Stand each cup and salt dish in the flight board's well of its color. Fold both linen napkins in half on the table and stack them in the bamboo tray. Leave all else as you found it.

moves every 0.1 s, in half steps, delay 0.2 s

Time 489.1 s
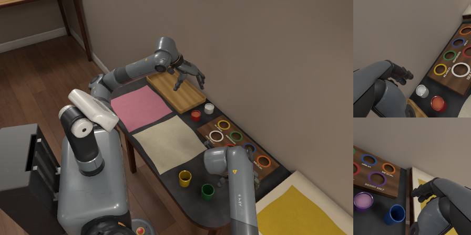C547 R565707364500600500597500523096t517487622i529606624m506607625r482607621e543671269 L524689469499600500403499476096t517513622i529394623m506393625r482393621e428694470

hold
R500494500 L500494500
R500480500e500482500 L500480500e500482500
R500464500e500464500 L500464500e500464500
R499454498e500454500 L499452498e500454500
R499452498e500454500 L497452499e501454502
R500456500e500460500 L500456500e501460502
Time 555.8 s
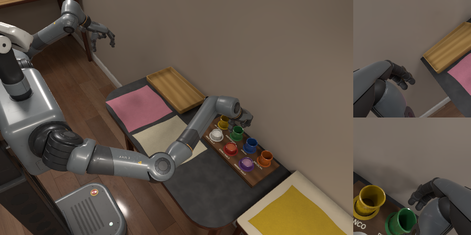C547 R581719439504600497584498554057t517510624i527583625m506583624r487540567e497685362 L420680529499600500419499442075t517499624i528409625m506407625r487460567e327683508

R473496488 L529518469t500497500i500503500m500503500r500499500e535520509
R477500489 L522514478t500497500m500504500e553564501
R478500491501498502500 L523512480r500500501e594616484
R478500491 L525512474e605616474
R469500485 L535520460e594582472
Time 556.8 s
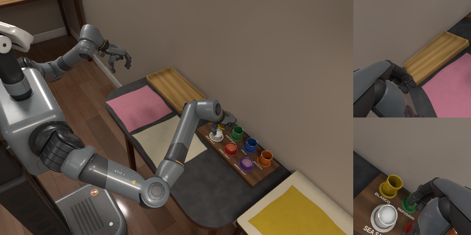C547 R559715430503600498584499555054t517511624i527582625m506582624r487540567e493689341 L445694502500600499418499442054t517488624i527418625m506418625r487459567e358704507

R435502472501500502500 L566538428
R433500472 L568538428
R433500472 L566538428
R435500472501498504500 L566538428498502501500
R435502472 L566538428
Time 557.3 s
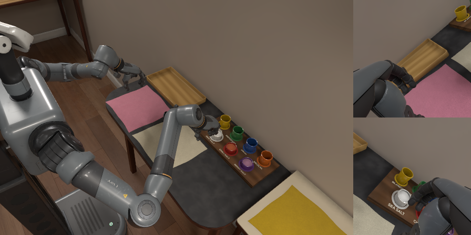C547 R541715423502600499584499555054t517511624i527582625m506582624r487540567e486691328 L463705483500600500418500443054t517488624i527418625m506418625r487459567e375705506

R435504472 L566538427499502498500
R441508476 L566538428
R449516480 L566536428
R463526485 L560534435
R478536491 L551530446e545494470
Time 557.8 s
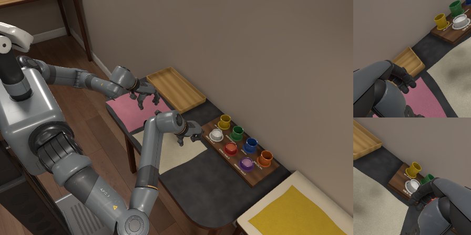C547 R525715416501600500583499556054t517511624i527582625m506582624r487540567e479691317 L479714465499600500417500444054t517488624i527418625m506418625r487459567e394706497

R487530494 L534520465
R493516498501500502500 L516508484
hold
hold
hold
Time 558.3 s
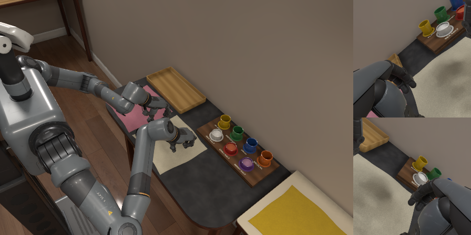C547 R517722413500600500583500556054t517511624i527582625m506582624r487540567e474693313 L492722451500600500417500444054t517488624i527418625m506418625r487459567e404705489

hold
R504528499 L504528499
R506556500498500501500e490510497 L506558498
R506568500 L506570498
R504562501 L504564499498502501500
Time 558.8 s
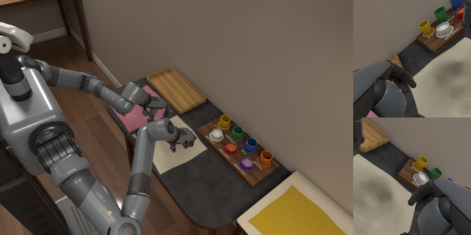C547 R518725413500600500583500555054t517511624i527582625m506582624r487540567e474693313 L492724451500600500417500444054t517488624i527418625m506418625r487459567e403706489

R500548500500498500500 L502550499
R500530500 L500530500500500500500
R500514500 L500514500
R499510498
L500506500
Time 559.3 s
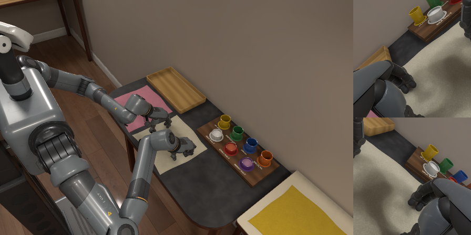C547 R519738413500600500583500556054t517511624i527581625m506582624r487540567e471697313 L493738451500600499417499445054t517488624i527418625m506418624r487459567e400710488

Rm500500501
Rt500503500i500497500m500498501 Lt500498500i500503500m500503500
R503508501t500505500i500495500m500495500 L503506501t500496500i500505500m500505500
R505508502 L505506502
R505508502i500495500m500495500 L506506504i500505500m500505500
R507508502t500501500i500495500m500495500 L506506504t500496500i499505500m500505500
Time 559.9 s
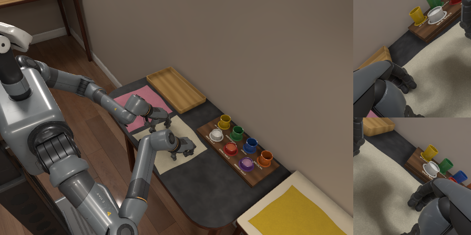C547 R519738413500600499583500556052t516511624i526578625m506580624r487540567e471697313 L493738451500600500417500445051t517488624i526421625m506419625r487459567e400710488

R508508504i500495500m500495500 L506506506i499506500m500505500
R508508504i500495500m500495500 L508506506t500500499i499506500m500505500
R507508502t501501500i500495500m500495500 L506506506i499506500m500505500
R507508502i500495500m500495500 L506506504t500501500i499506500m500505500
R507508502i500495500m500495500 L506506504i499506499m500505500
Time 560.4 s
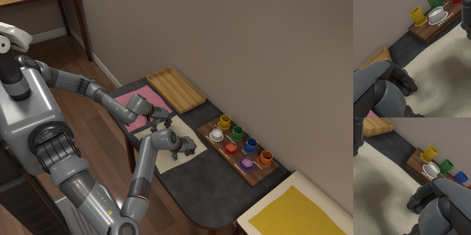C547 R520738414500600500583500556048t516509624i526572625m506573624r487540567e472698314 L495738452500600500417500445043t516487624i526428625m506426625r487459567e401709488

R507508502i500495500m500495500 L506506506i499507499m500505500
R507508502i500495500m500495500 L506506506m500505500
R507508502i500495500m500495500 L506506504i500505500m500505500
R507508502i500495500m500495500 L506506504i500504500m500505500
R507508502i500495500m500495500 L504506505i500504500m500505500
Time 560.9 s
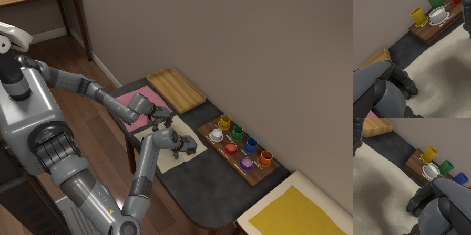C547 R521738415500600500582500557042t517508624i525566625m506567624r487540567e473698315 L496738452500600499417500445039t516490624i525435624m506433624r487459567e401709488

R509508501i500495500m500495500 L504506505i500504500m500505500
R509508501i500495500m500495500 L506506506i500504500m500505500
R507508502i500495500m500495500 L506506506i500504500m500505500
R507508502i500495500m500495500 L506506506i500504500m500505500
R507508502i500495500m500495500 L506506506i500504500m500505500
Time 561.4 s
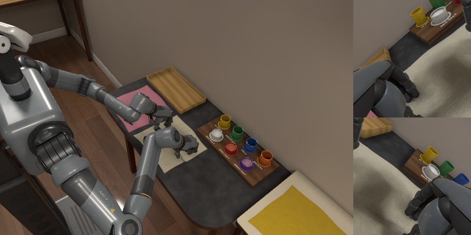C547 R523738416500600500582500557034t517508624i524558625m506559624r487540567e474698317 L498738453500600499417500445032t516489624i525441624m506440624r487459567e402708488

R507508502i500495500m500495500 L506506504i500504500m500505500
R507508502i500495500m500495500 L506506504i500504500m500505500
R507508502i500496499m500495500 L506506504i500504500m500505500
R506508500m500495500 L506504504i500504500m500505500
R506506500t500514499i500498499m500499499r500500499 L504504505t501492500i500501500m500501500
